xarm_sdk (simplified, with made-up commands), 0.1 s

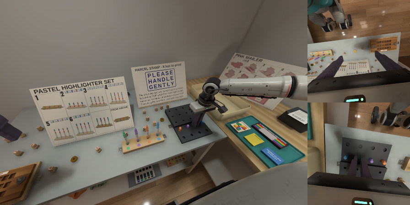R 414 -377 815, -1 0 -100, 2 100 0, 12. L 380 315 1093, 0 0 -100, 0 100 0, 128. Base. Head -19 42. Camera 149 -27 1311, 70 -24 -67, -33 -95 0
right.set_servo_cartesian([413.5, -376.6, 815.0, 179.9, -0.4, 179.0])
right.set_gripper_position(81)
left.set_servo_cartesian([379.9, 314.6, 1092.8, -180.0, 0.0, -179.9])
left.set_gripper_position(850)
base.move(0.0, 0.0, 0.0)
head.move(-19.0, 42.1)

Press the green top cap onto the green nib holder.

right.set_servo_cartesian([413.8, -376.1, 834.9, 179.9, -0.3, 179.0])
right.set_gripper_position(2)
left.set_servo_cartesian([379.8, 314.8, 1093.0, -180.0, 0.0, -179.9])
base.move(-0.1, 0.1, 0.0)
head.move(-18.8, 42.0)
